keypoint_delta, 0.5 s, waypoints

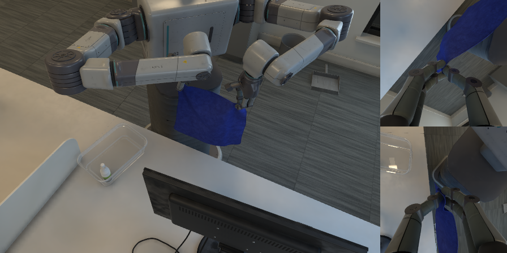R 0 766 780, -18 95 27, 45 -17 88, 0, tips 0 -7 146, 12 4 147, -12 4 148. L 205 751 683, -5 99 14, -27 -15 95, 0, tips 0 6 146, 12 -4 148, -12 0 146. Camera 1080, 3 79 61, 100 -4 0

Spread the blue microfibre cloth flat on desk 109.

R500499500t500519490i500486494m500485493 L515512494510500499487499499t500482491i500517492m500510495
